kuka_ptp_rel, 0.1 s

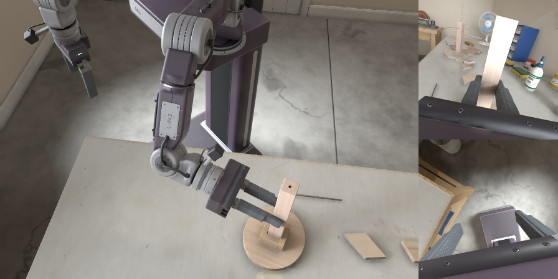R joints -32 39 82 0 59 32, 432 50 106, 0 0 -100, 0 -100 0, 110. L joints 37 64 84 -93 77 148, 285 679 122, -46 87 -17, 89 46 0, 29. Torso joints 684. Camera 627 891 861, -37 -49 -79, -80 60 0

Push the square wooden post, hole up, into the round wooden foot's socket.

L: PTP_REL {A1 -0.03, A2 0.42, A3 -0.17, A4 -0.03, A5 0.03, A6 0.25}
L: GRIP(0.0)
